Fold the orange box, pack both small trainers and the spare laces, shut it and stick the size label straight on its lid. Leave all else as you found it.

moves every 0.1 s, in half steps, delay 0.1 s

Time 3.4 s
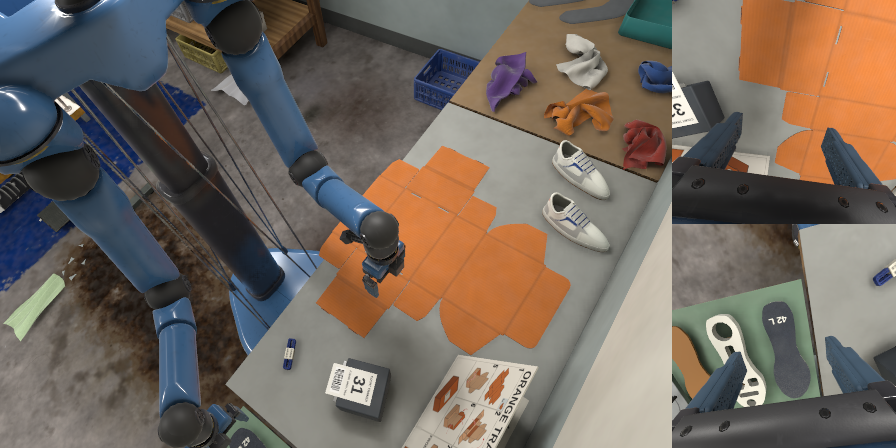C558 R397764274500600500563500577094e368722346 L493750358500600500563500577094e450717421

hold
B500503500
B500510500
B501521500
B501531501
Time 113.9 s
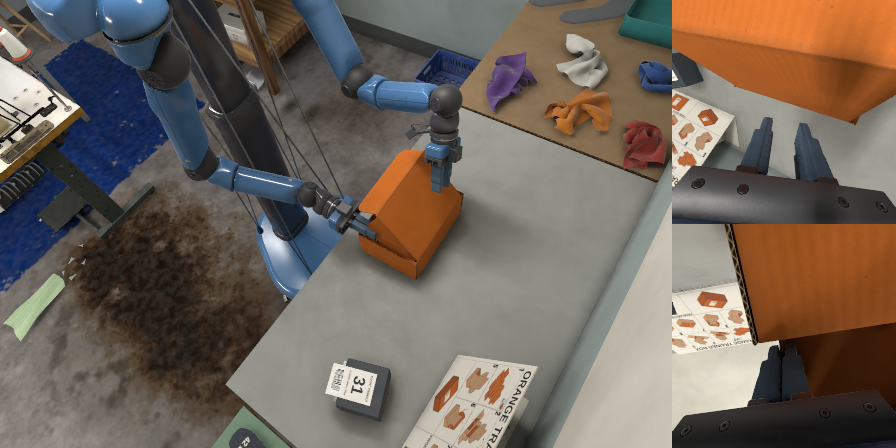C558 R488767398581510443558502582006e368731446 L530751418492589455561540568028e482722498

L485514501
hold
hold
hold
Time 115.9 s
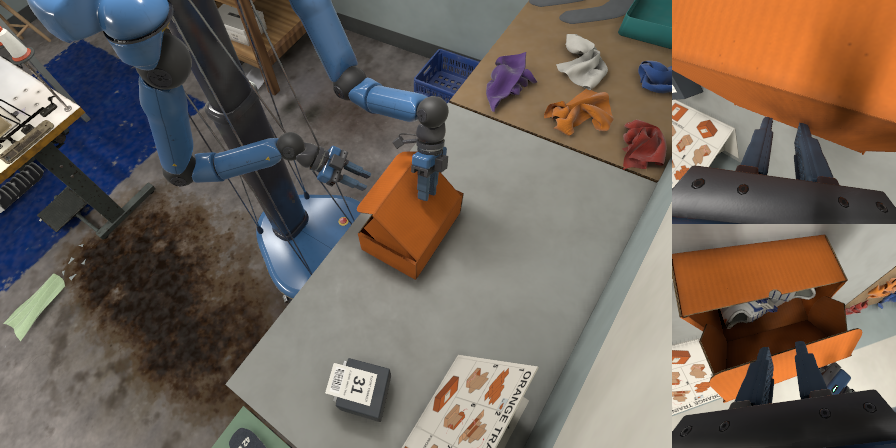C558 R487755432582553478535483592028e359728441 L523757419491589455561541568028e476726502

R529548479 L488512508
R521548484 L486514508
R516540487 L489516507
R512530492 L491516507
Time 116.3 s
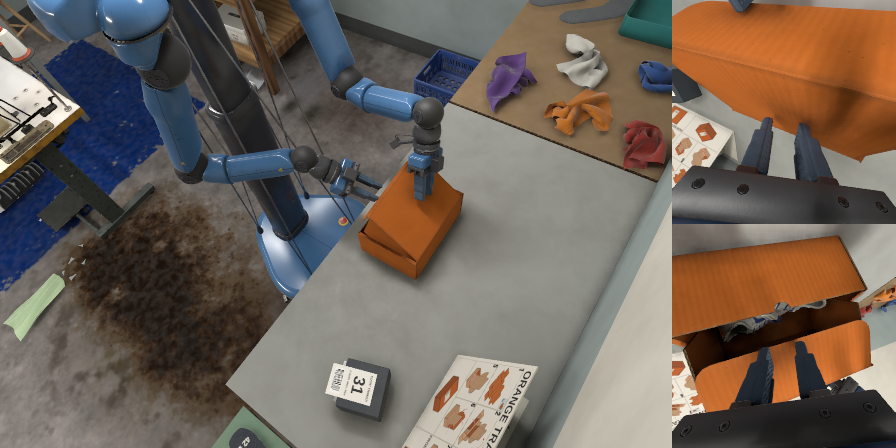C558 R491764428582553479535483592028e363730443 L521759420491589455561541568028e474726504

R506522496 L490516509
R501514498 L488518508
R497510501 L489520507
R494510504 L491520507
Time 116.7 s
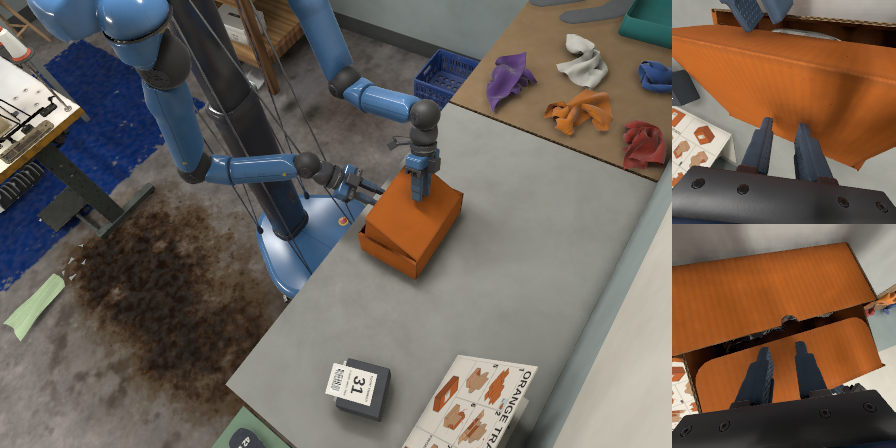C558 R492769428582553479535483592028e364730443 L519762421491589455561541568028e472728506

R494508504 L491518507
R495506502 L492518505
R496506505 L491520507
R485498507 L492522505
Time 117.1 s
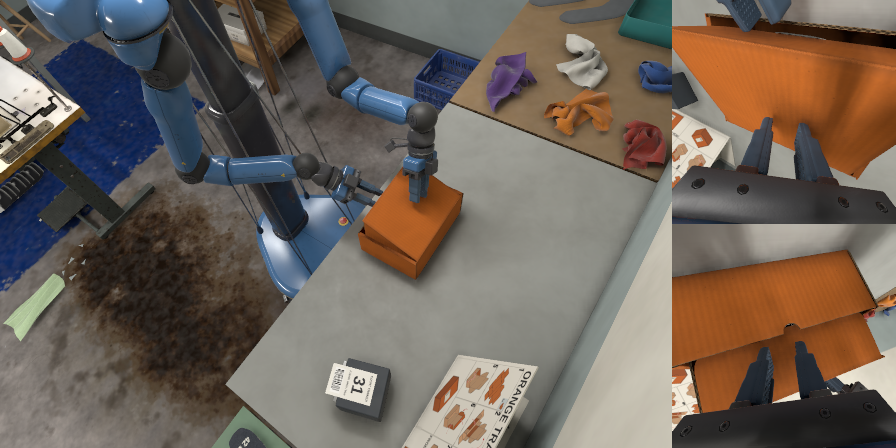C558 R491772429582553479535483592028e363730443 L518765422491589455561541568028e471728507

R463482512 L493520506
R449476500 L494520504
R447478469 L493524506
R452480446 L493526506
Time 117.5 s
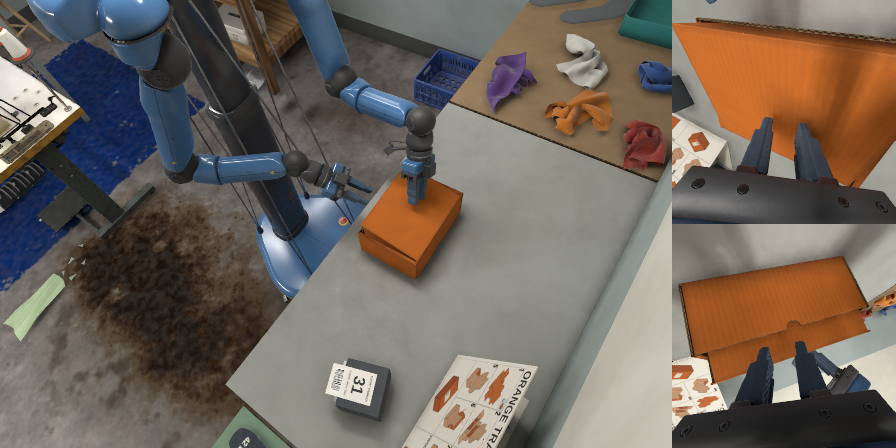C558 R482768429582553479535483592028e356728442 L517769423491589455561541568028e470729508

R452480439 L494528504
R452480439 L497526503
R452478439 L497522503
R466482455 L499516504
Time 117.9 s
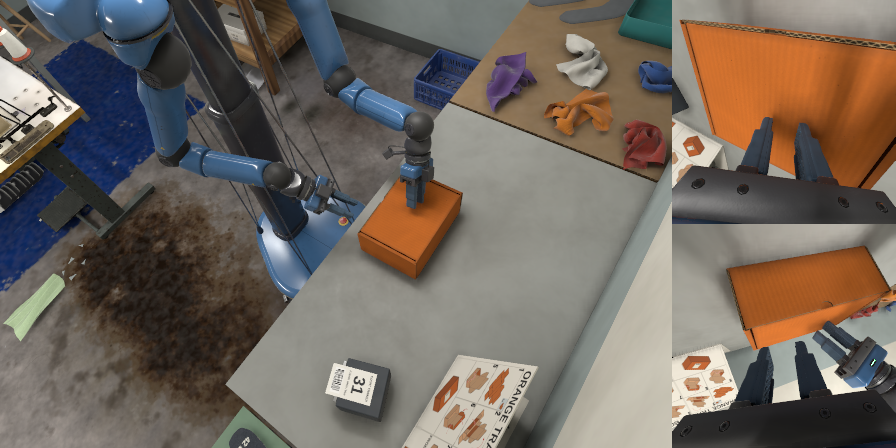C558 R470763413582553479535483592028e350723460 L516775423491589455561541568028e468729510

R484492481 L499508502
hold
R501500498
hold
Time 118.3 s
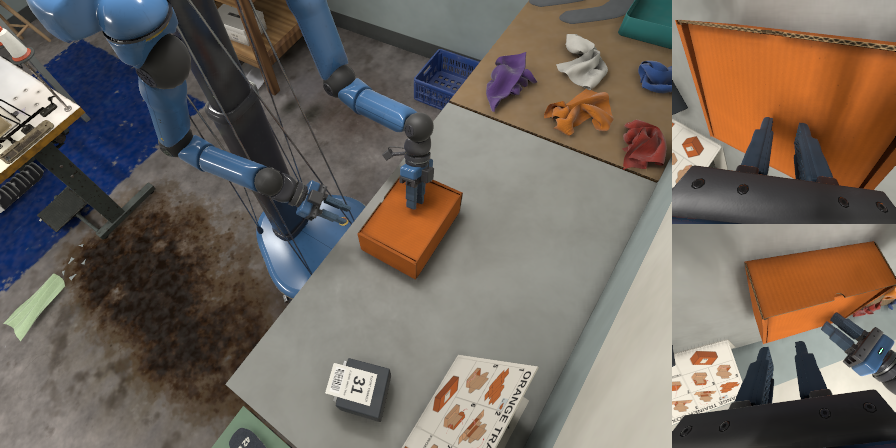C558 R468762411582553479535483592028e351723463 L516775424491589455561541568028e468729510

hold
hold
R491498496505502515472 L499470502502500501508
R479498492511504528500 L498438510505500498500
R474498490511506532500 L494440538511498489500
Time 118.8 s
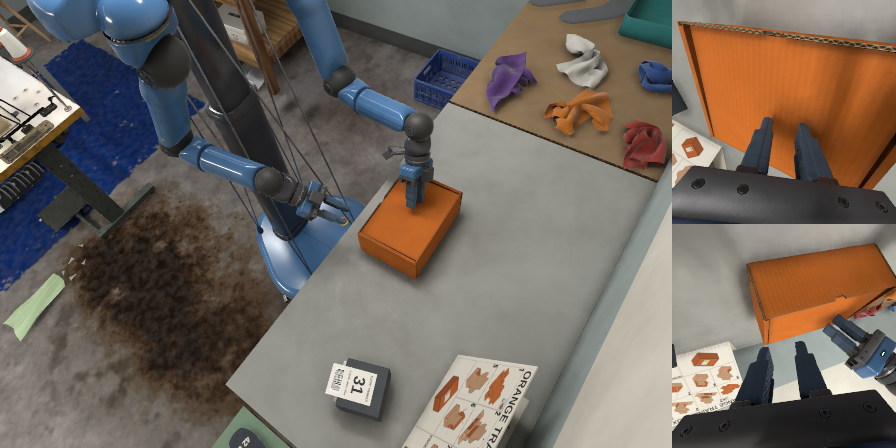C558 R467761410578559479537483591028e353724463 L516770424491589456561540569028e469729509

R474498490511508534500 L484466571516496485500
R473494492511508534500 L479480588516496485500
R474494495509508533500 L477484596516496487500
R475494493508508535500 L476486598518496487500
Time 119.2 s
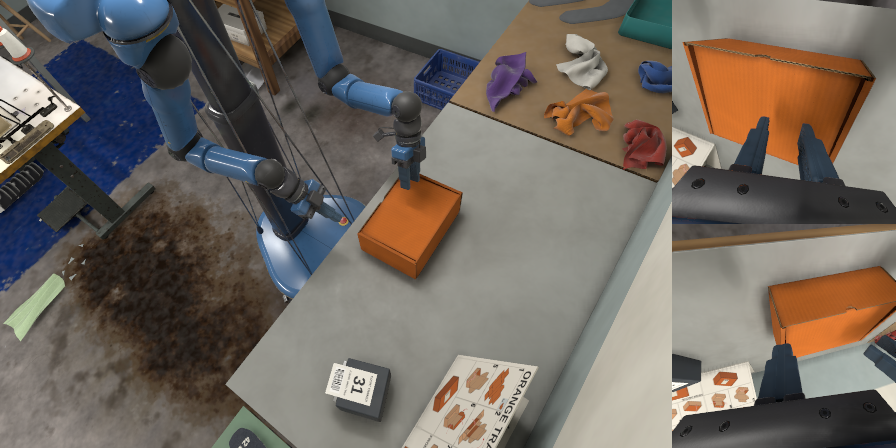C558 R461761408560578482546486588000e359727459 L512763440502594466562526574036e460732519

R475494493508510535500 L478488597518496487500
R475494493509510533500 L479490595517496489500
R475494493509510533500 L477488596517496489500
R474492495508510535500 L477486596517496489500
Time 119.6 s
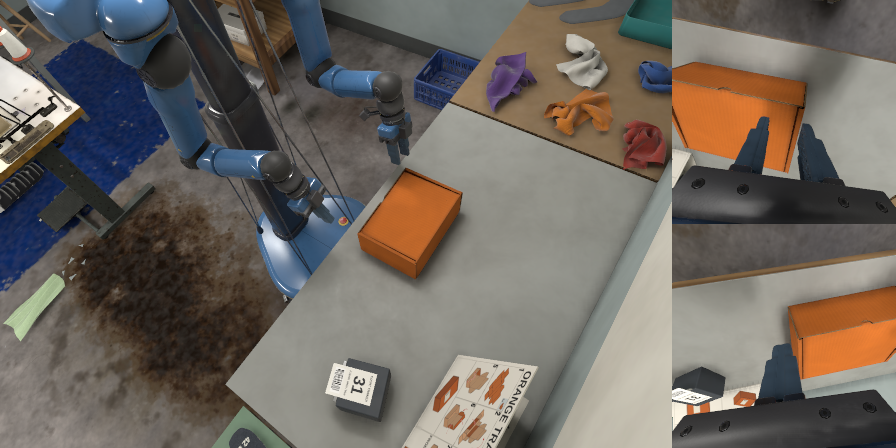C558 R455759407537592484555493583000e368730453 L507760461511597477562511578036e450733531

R475492497509510533500 L479488590515496489500
R485496499506506519500 L487492557509498493500
R496500499502502507500 L497498520505500498500
hold
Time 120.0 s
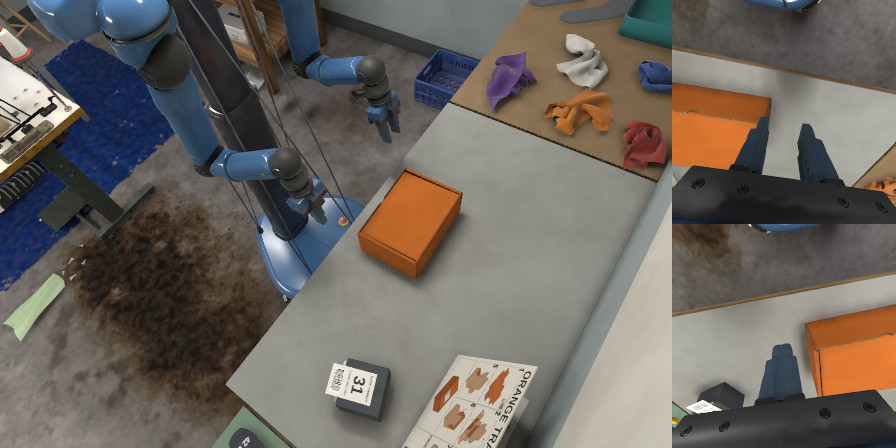C558 R451758406519597486560500580000e375732449 L504758476518597486560501580036e443732538

hold
R502500501
hold
B501498497
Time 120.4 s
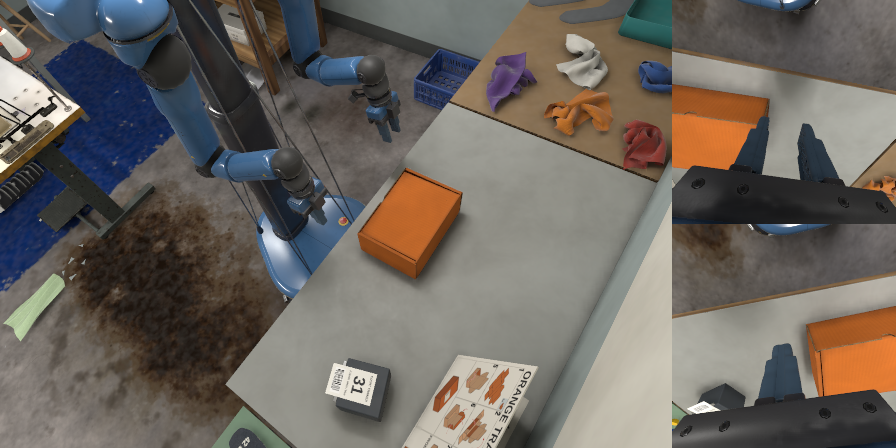C558 R451758406518597486560500580000e375732448 L504758476518597487560500580036e443732538

B504494490
B508487480
B513480470
B517474460
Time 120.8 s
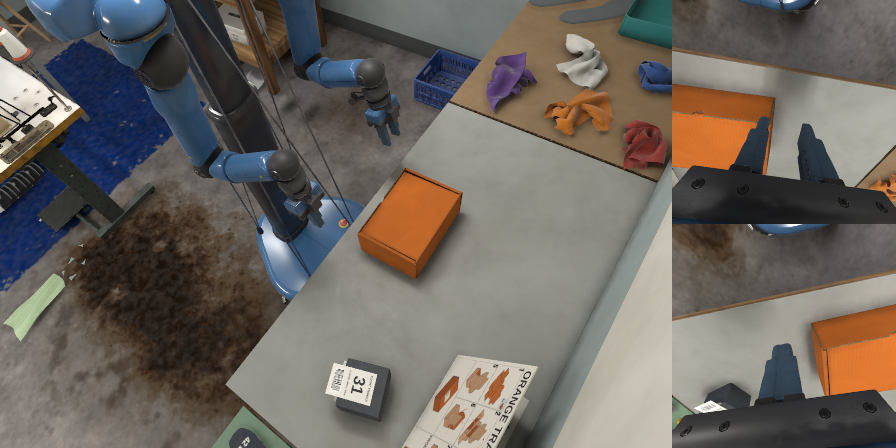C558 R448758403518597485563500578000e374732446 L503758471517597485563500578036e444732533

B520468450
B522463442
B525459436
B527455430
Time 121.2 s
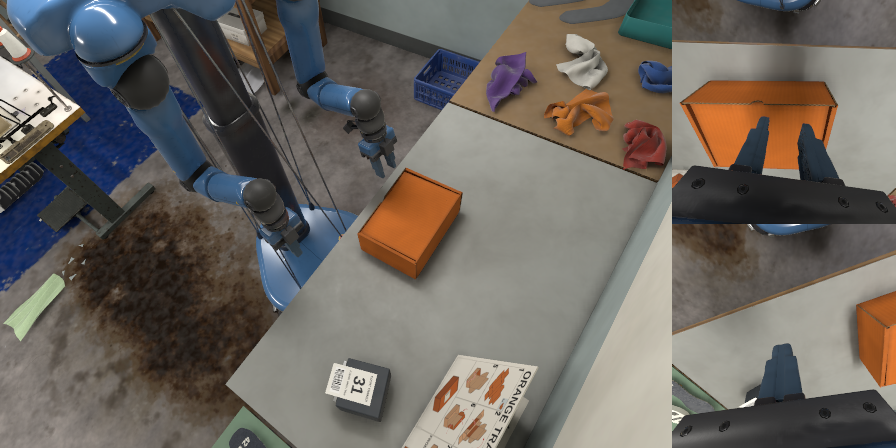C558 R432758380515597483574500568000e364732435 L496758439515597484574500568036e447732511

B528452426
B528450424
B529450423
B529450423
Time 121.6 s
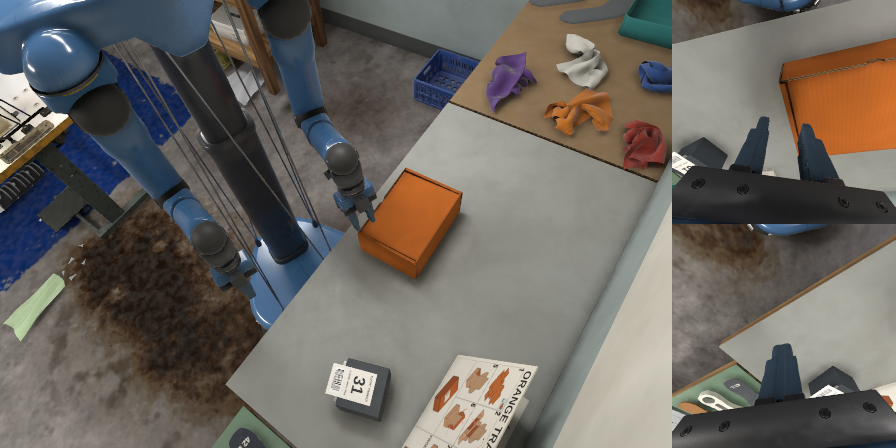C558 R401758353511597480587500549000e348732421 L477758396511597481587500549036e445732477

B528451424
B527454428
B525458433
B523462440
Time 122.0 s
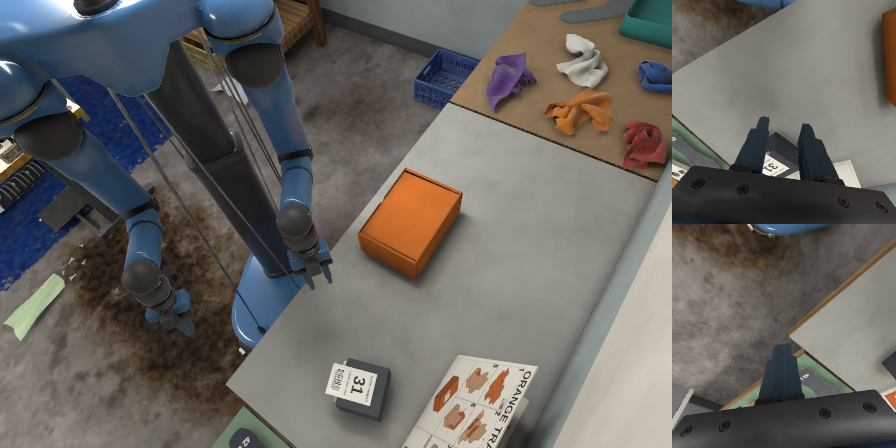C558 R359758330506597478597500525000e323732410 L443758353506598479597500525036e432732436

B521466447
B518472456
B514478465
B510484475
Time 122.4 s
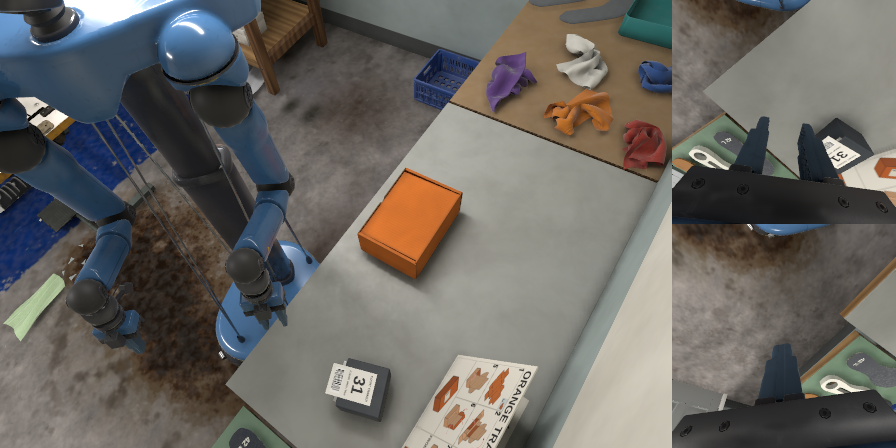C558 R334758323503597478599500512000e312732408 L421758334503598478599500512036e423732421

B506491486
hold
hold
hold
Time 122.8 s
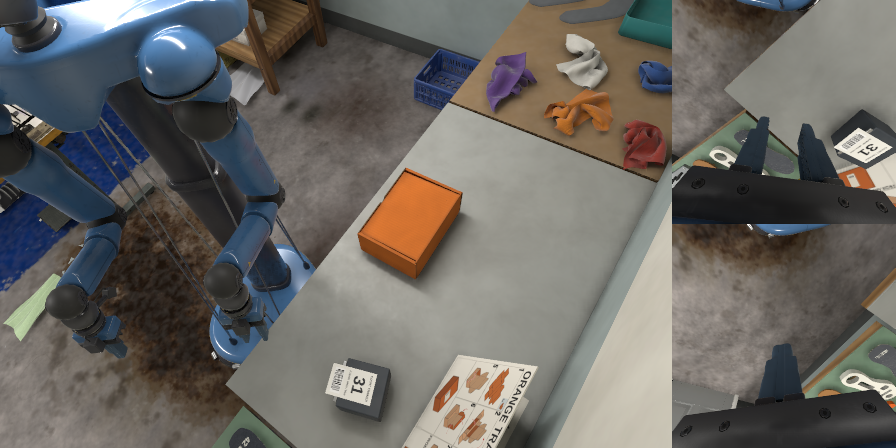C558 R324758322502597478600499507000e307732407 L412758328502597478600499507036e419732414

hold
hold
hold
hold
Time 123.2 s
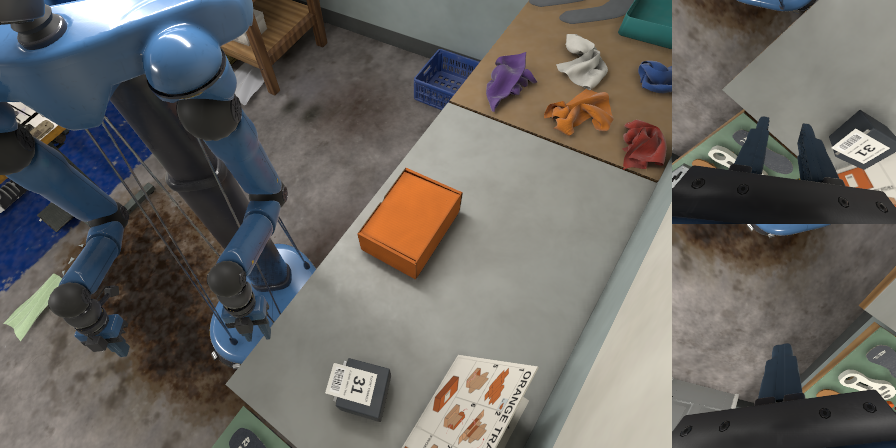C558 R326758322502597477600500507000e307732407 L413758328502597478600500507036e419732415

hold
hold
L515500495499500485500
L526502488499502468500
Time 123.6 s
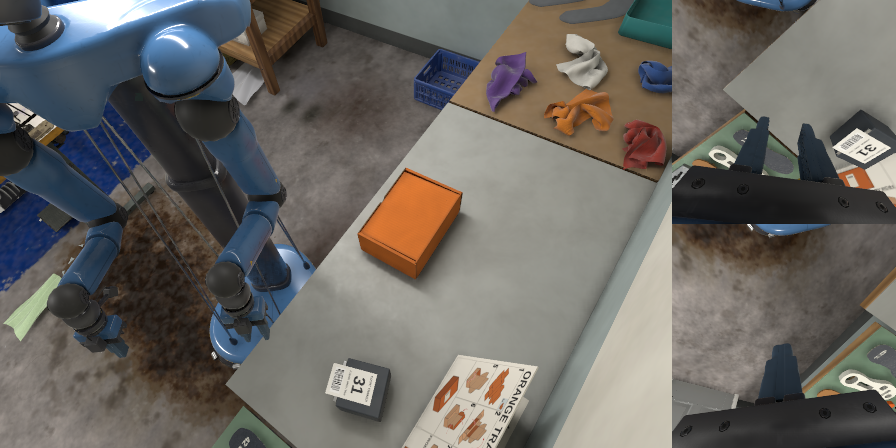C558 R325758322502597477600500507000e307732407 L413758328503597478600498507036e419732414

L526500487502502462500
L529500485502502462500
L531500486499502463500
L532498489499502463500
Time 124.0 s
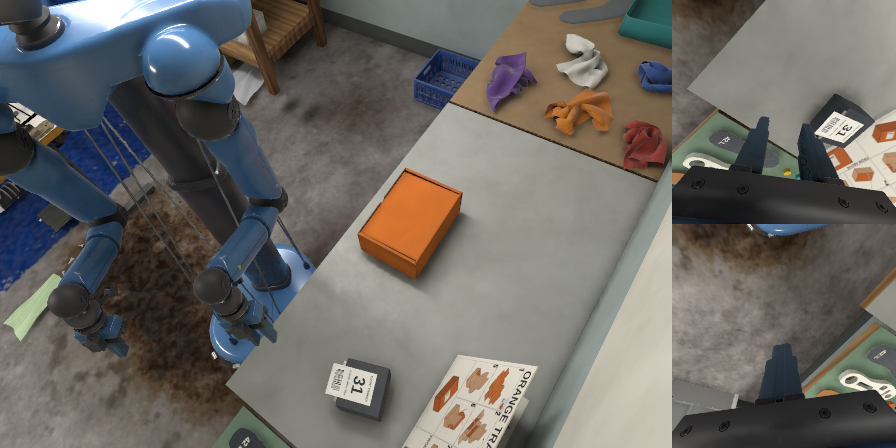C558 R325758322502597477600500507000e307732407 L420758325530593478595470505036e420732411

L532498489501502464500
L530498488501502464500
L528496487500500461500
L528496487500502461500
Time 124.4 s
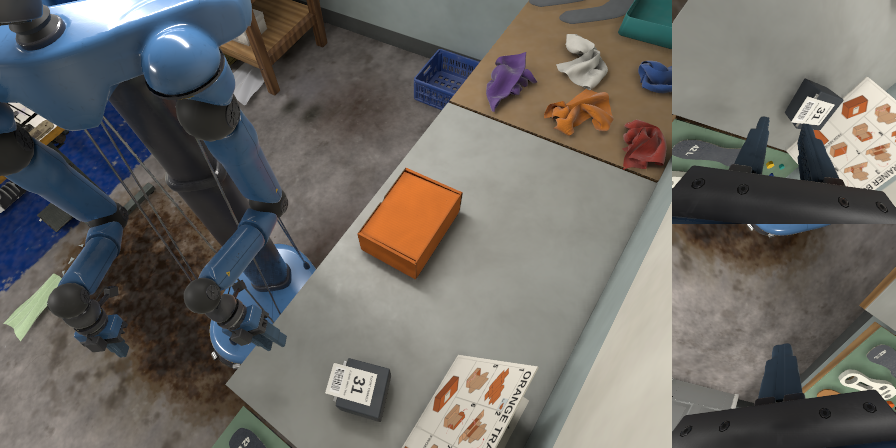C558 R325758322502597477600500507000e307732407 L427758322554581477583445504036e420733408

L528496487501502464500
L528494487501502464500
L528494487501502464500
L528494489502502462500
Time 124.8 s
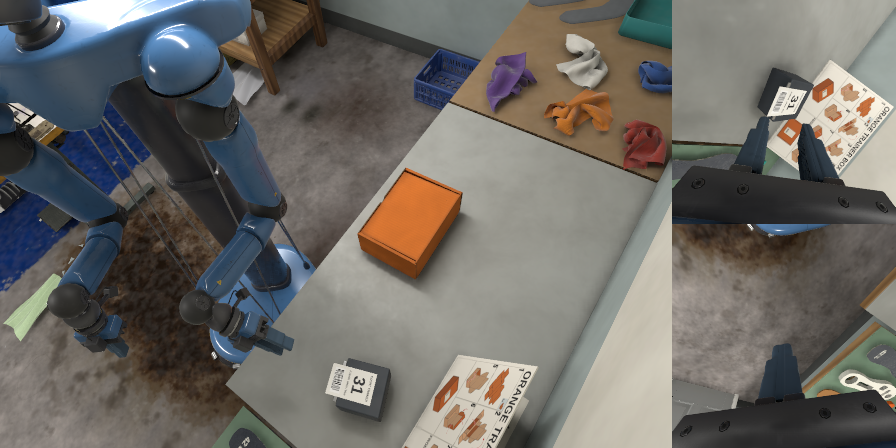C558 R325758322502597477600500507000e307732407 L433757319575562476565424503036e420733406

L526494488500502461500
L525492486499502463500
L524492488501502464500
L526492488501502464500
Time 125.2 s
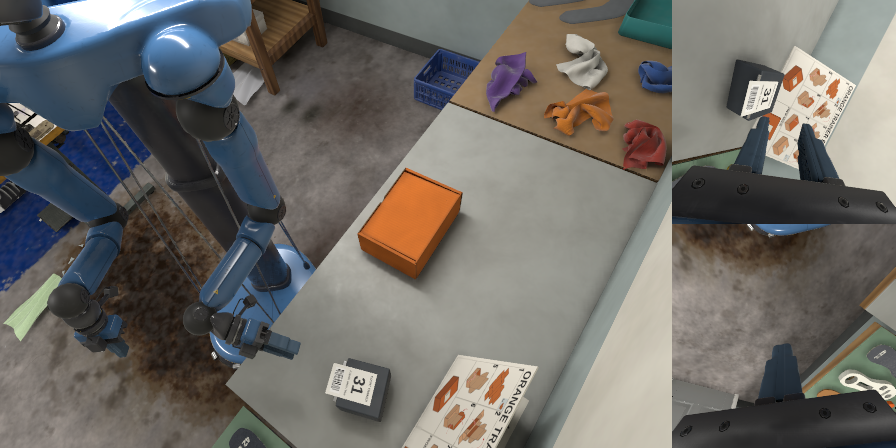C558 R325758322502597477600500507000e307732407 L439755316589539475540408502036e419733404

L526492488501502464500
L524492488501502464500
L521492489502502462500
L519492488503502465500
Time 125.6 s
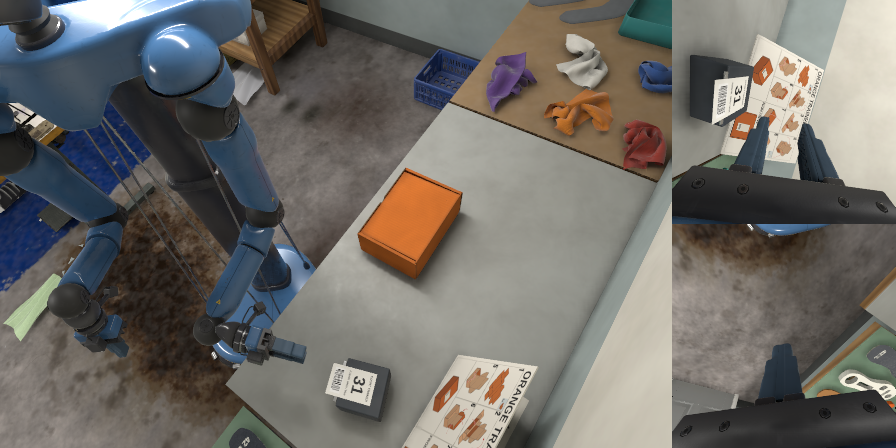C558 R325758322502597477600500507000e307732407 L444754314596512474513401501036e418733401

L511496493501502479500
hold
hold
L500534496500502500500
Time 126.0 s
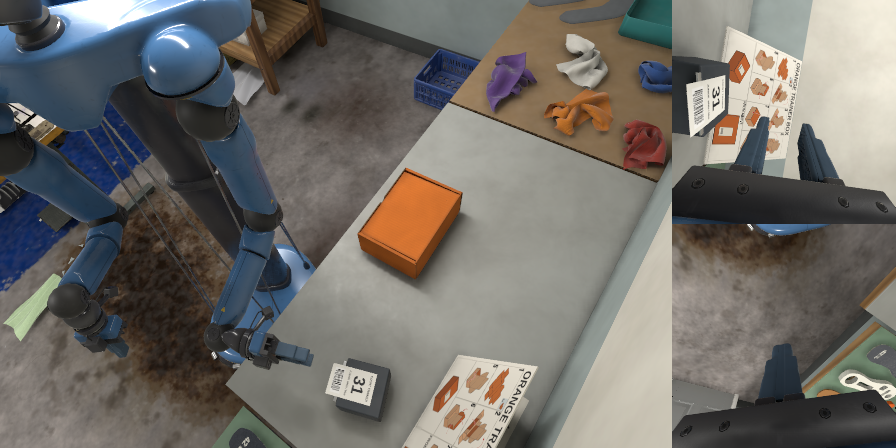C558 R325758322502597477600500507000e307732407 L446753312596500473500400500036e417733400

L500570489500504500500
L501582487500504500500
L500584489
L498584493499502502500
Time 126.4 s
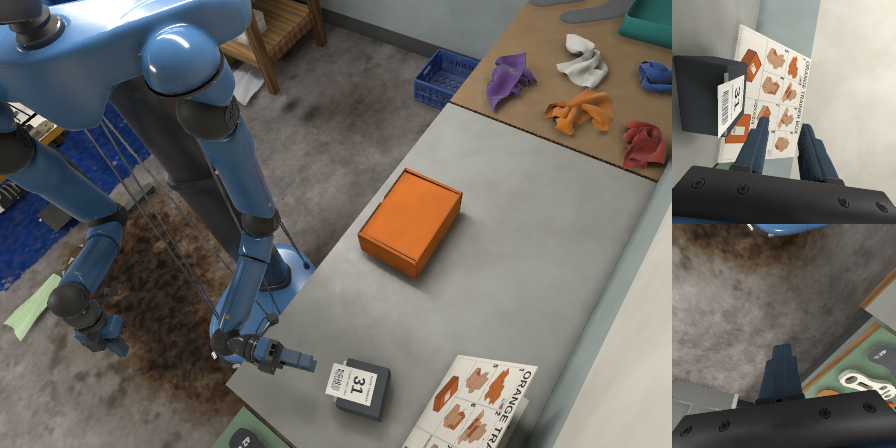C558 R325758322502597477600500507000e307732407 L446768310596499471499400500036e415732393

L503578497
L526560493
L547540488
L547520488
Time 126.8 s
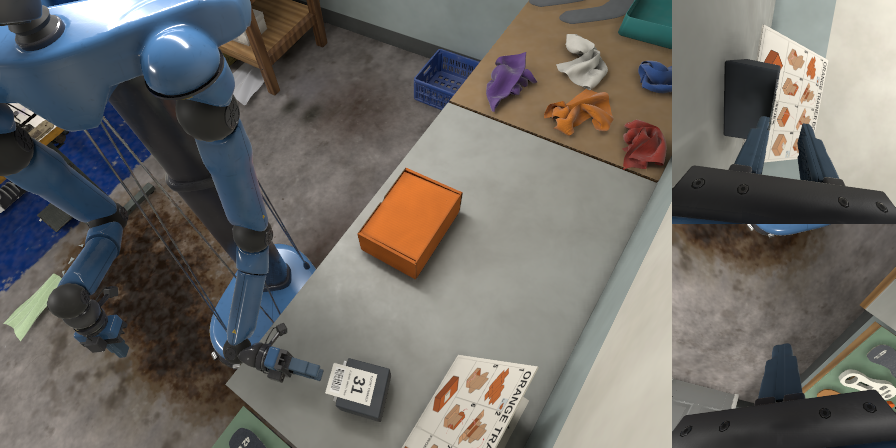C558 R325758322502597477600500507000e307732407 L450783309596499470499400501036e412731383

L534506489
L517502496
hold
hold
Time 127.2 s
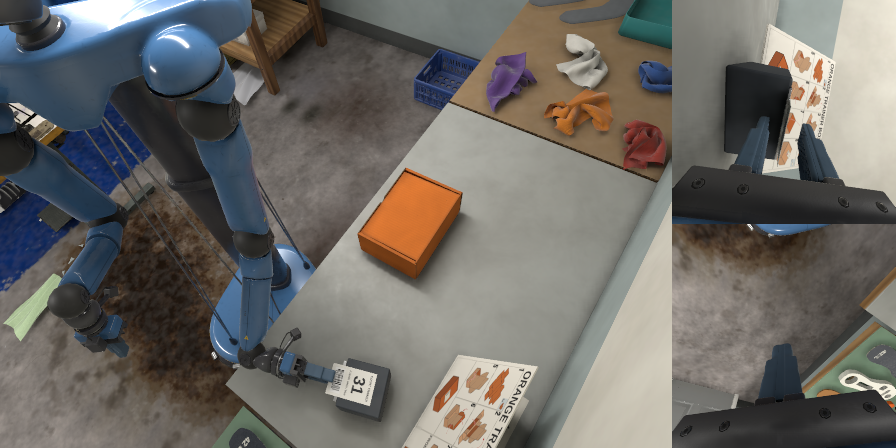C558 R326758322502597477600500507000e307732407 L456784307596500471500400501036e413730381

L500498500
hold
L500500500500500500464
L500500500
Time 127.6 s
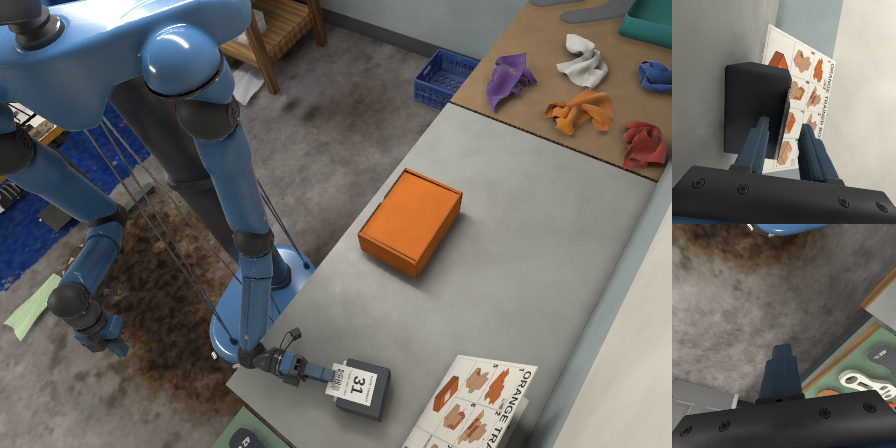C558 R325758322502597477600500507000e307732407 L456784307596500470500400500036e413730382

hold
hold
hold
hold
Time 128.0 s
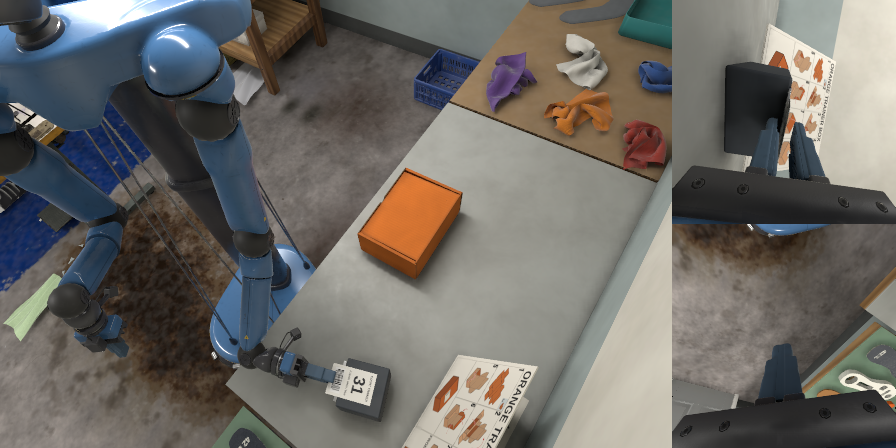C558 R325758322502597477600500507000e307732407 L456784307596500471500400500010e413730382

hold
hold
L500498500
L497494501
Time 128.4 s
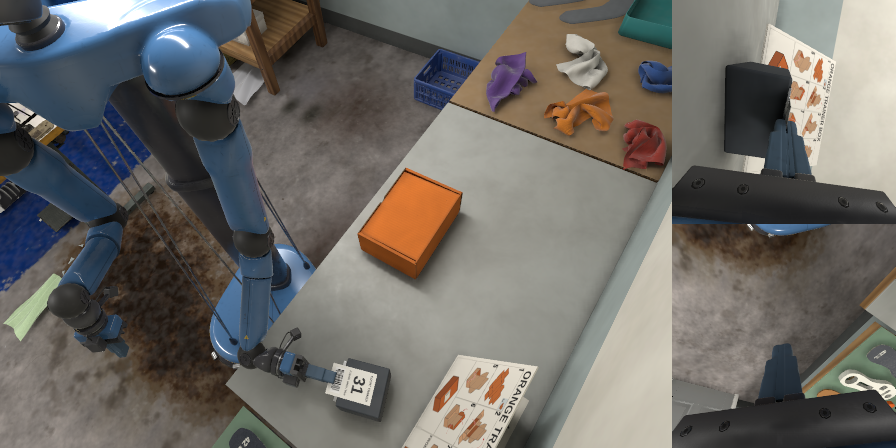C558 R325758322502597477600500507000e307732407 L456784307596500471500400500000e413730382

L497488501
L495486502
L492484503
L485476505
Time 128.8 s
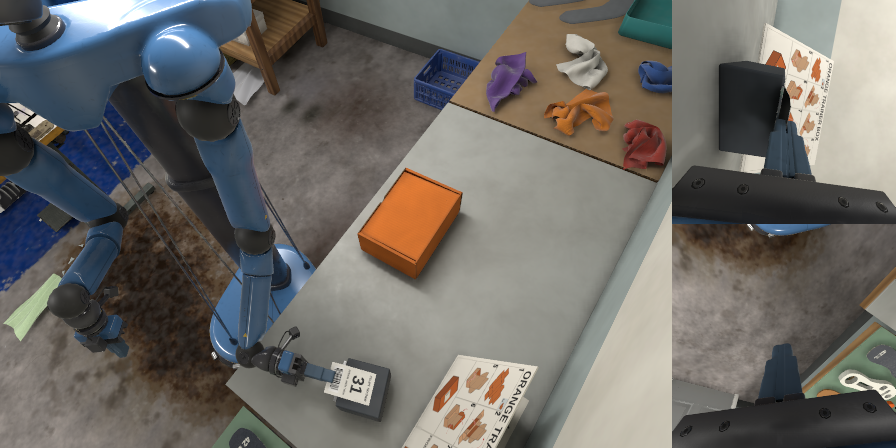C558 R325758322502597477600500507000e307732407 L455781307596500470500400500000e414731385

L476466508
L473462509
L474462507500502500500
L476454502501516498500
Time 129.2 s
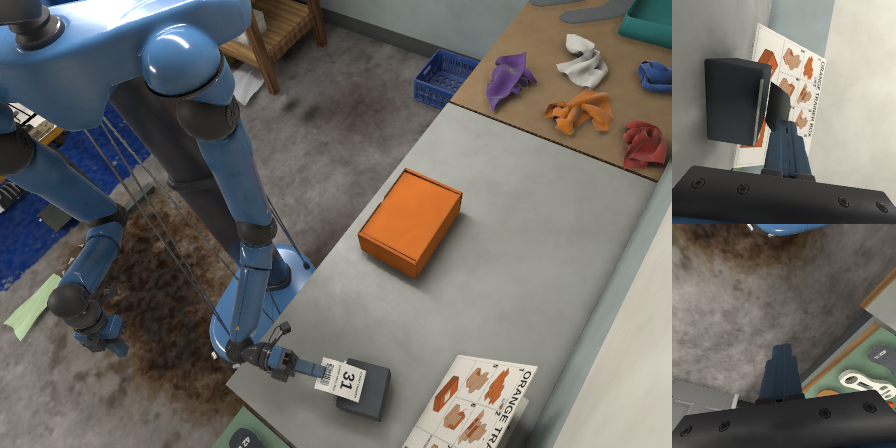C558 R325758322502597477600500507000e307732407 L449774309595500470500400500000e415732392

L475450497501530498500
L468458499501534498500
L461470500502536501500
L458480499503536503500
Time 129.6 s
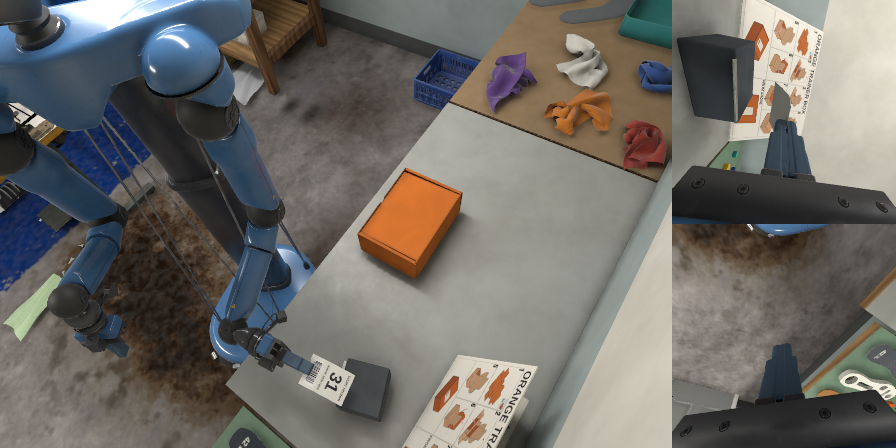C558 R325758322502597477600500507000e307732407 L442765309585501448501400499000e420733407

L456484498503536503500
L453486499506536502500
L452488503505536504500
L452490503505536504500
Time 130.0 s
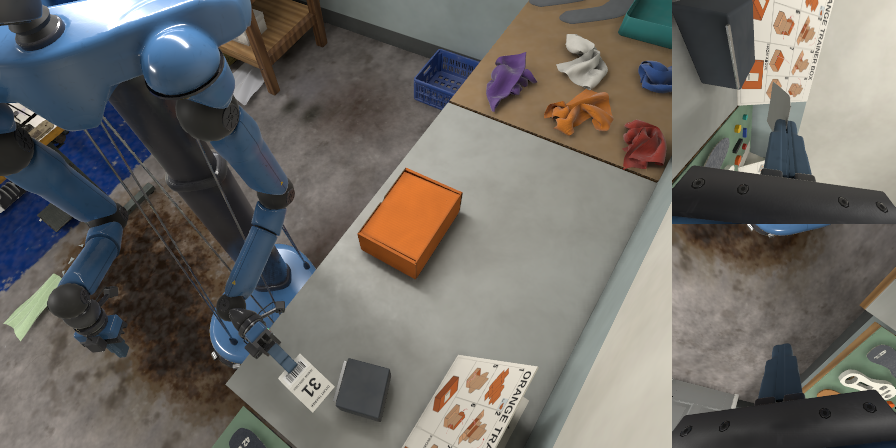C558 R325758322502597477600500507000e307732407 L432762309568506427503400494000e427731419

L452490503505536504500
L450488502505536504500
L450488502505536504500
L447490504505536504500
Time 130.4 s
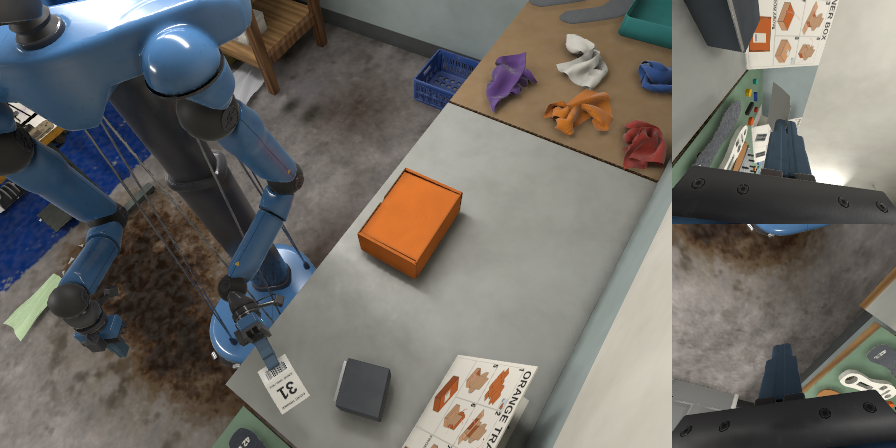C558 R325758322502597477600500507000e307732407 L422759309548510413504401490000e431729425

L451490505504534506500
L471494504501520503500
L490498503500506500500
hold
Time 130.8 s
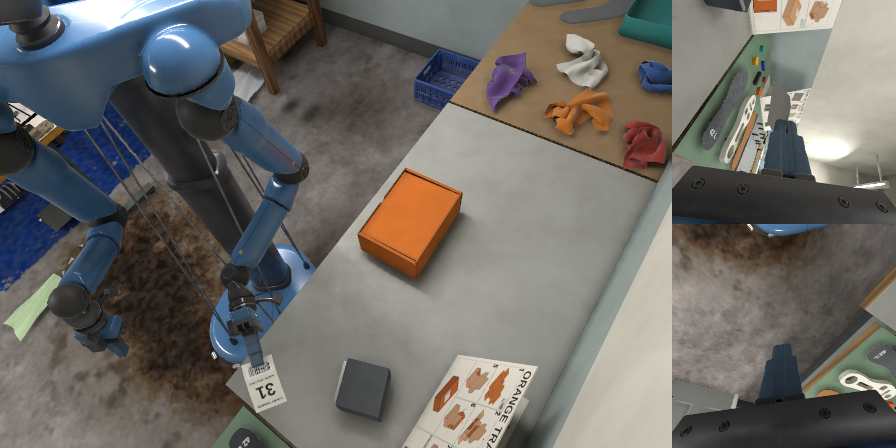C558 R325758322502597477600500507000e307732407 L414758310531514406504401487000e435726431

hold
hold
hold
B499501502
B496505509
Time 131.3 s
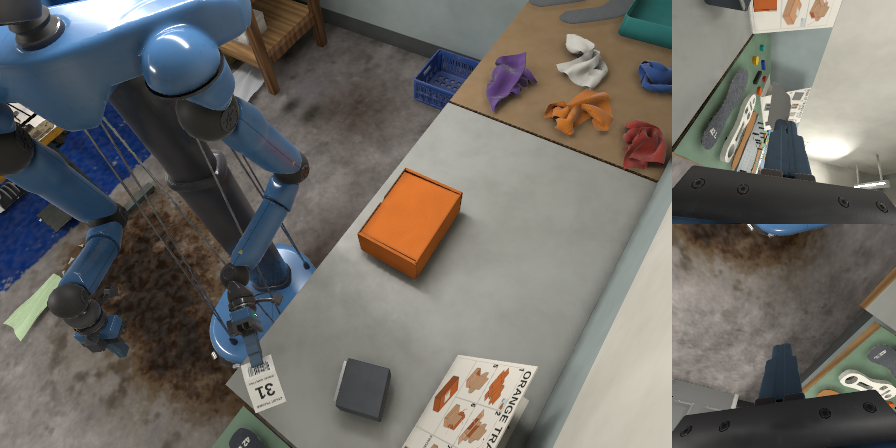C558 R325758322502597477600500507000e307732407 L414758310530514406504401487000e435726431

B491510518
B487516528
B482521537
B478525545
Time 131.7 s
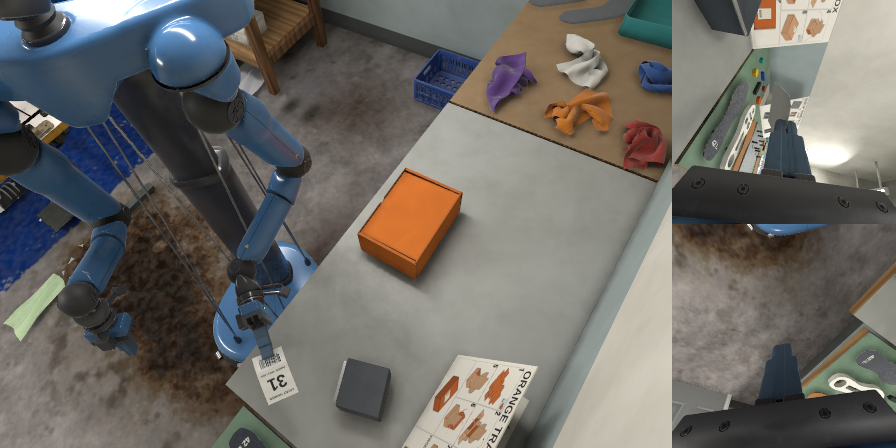C558 R336758324504597478599499514000e315732409 L426758318537514408505401487000e440726443

B475528552
B472531557
B470533561
B469534564
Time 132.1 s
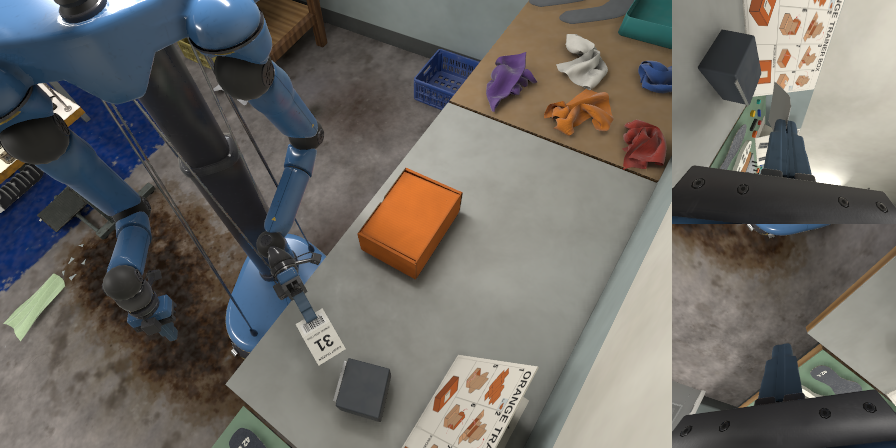C558 R361758333506597478596500527000e325732412 L450758340549514414507401488000e445726462

B468534566
B468534565
B469534563
B471532560
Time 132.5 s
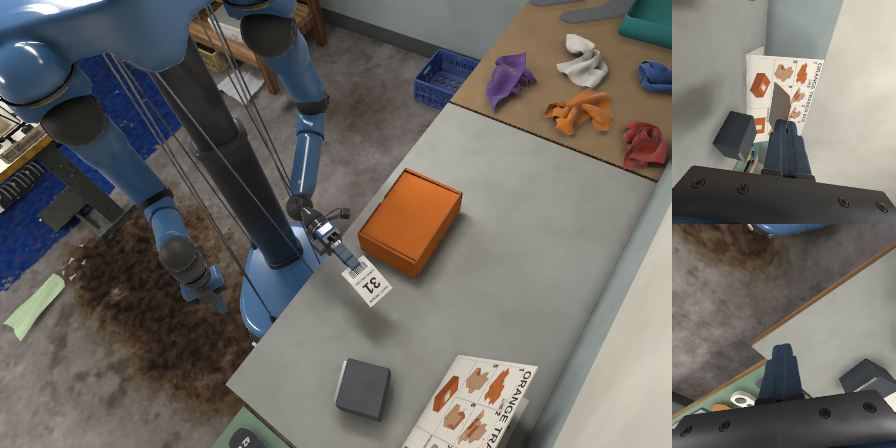C558 R395758352511597480588500548000e344732423 L480758379567514427509401490000e448726501

B473530555
B476527549
B480523542
B484518534
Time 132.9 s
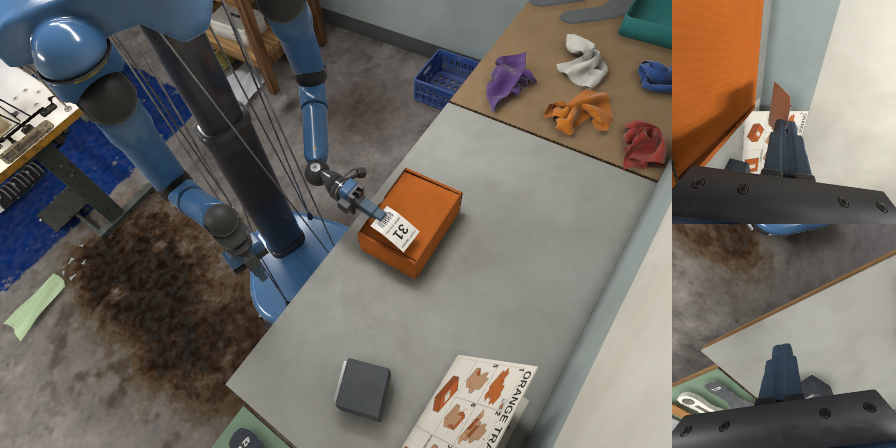C558 R416758371514597482579500562000e354732432 L496758412578514439511401492000e445726525

B489513525
B493508515
hold
hold
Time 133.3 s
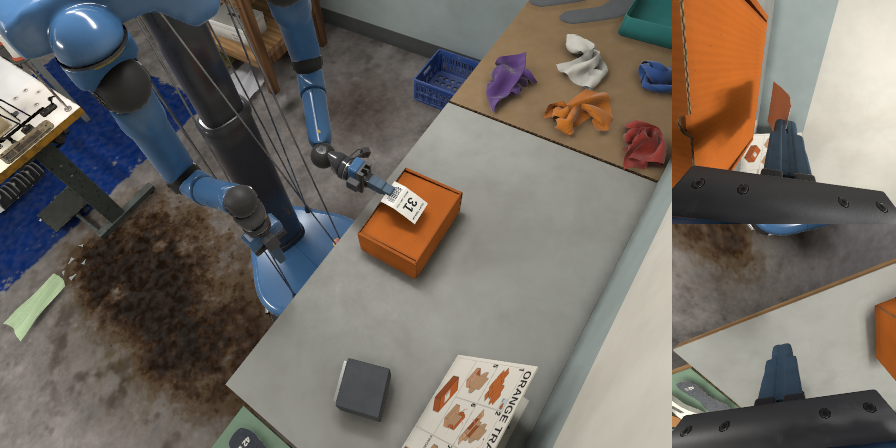C558 R424758380515597483575500567000e357732435 L501758425582514444511401492000e444726533

hold
hold
hold
hold
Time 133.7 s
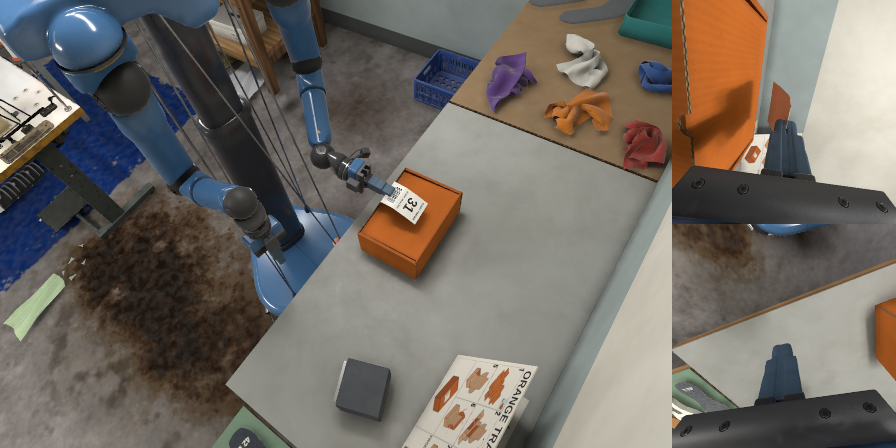C558 R424758379515597483574500567000e357732435 L501758424582514444511401492000e444726533

hold
hold
hold
R544498508503494493500
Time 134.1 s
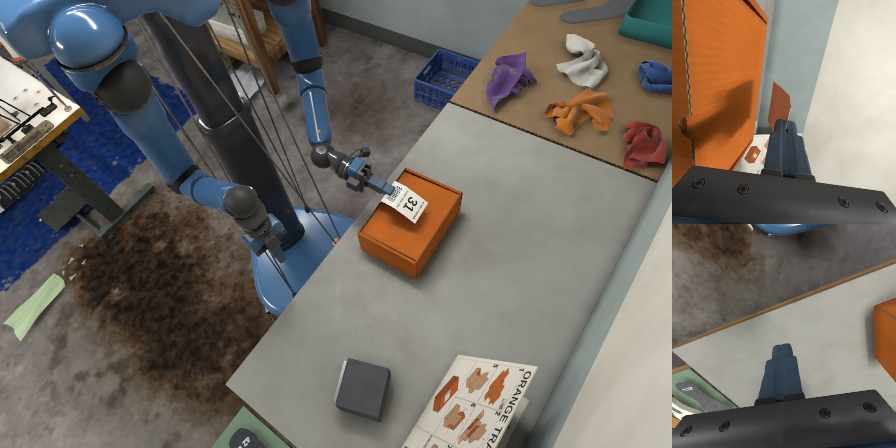C558 R424758379515597483574500567000e357732435 L501758425582514444511401492000e444726533

R588496521506488485500
R604494524509484482500
R605494523509484482500
R604496520509486482500
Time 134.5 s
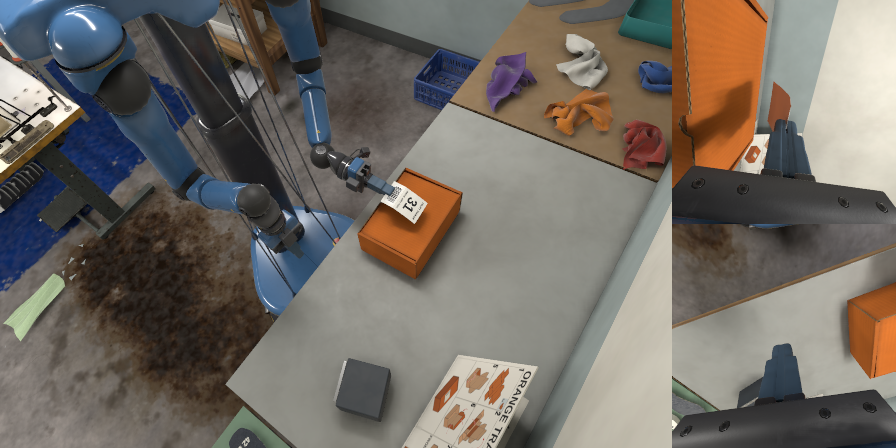C558 R442757383527596490568489573000e366733428 L501758424582514444511401492000e444726533

R603496522509486482500
R600494523509486482500
R602492524507486481500
R603492522507486481500
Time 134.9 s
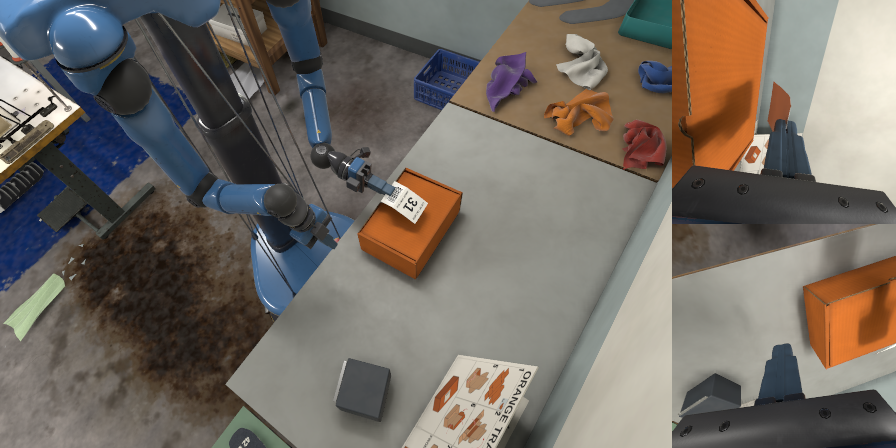C558 R464756388539592499558477578000e377732422 L501758424582514444511401492000e444726533

R603494522509486482500
R602494524509486482500
R602492524509486482500
R601492521509486482500
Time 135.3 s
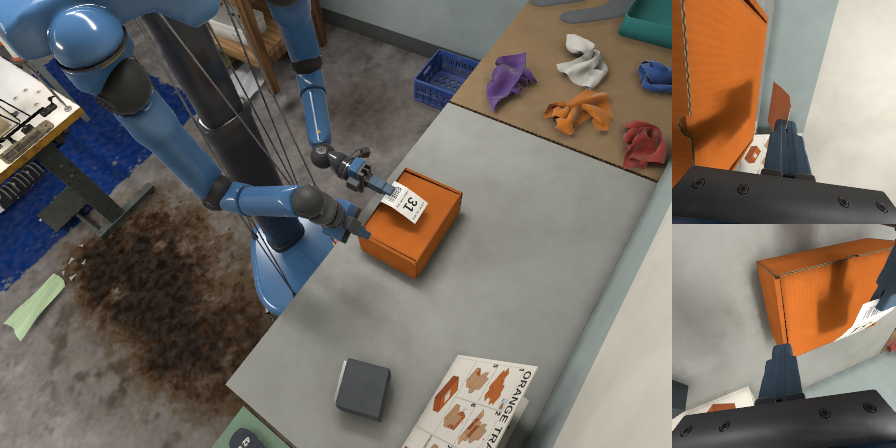C558 R484755392549587508547466582000e386731419 L501758424582514444511401492000e444726533

R593492520506488483500
R557494513504494489500
hold
hold
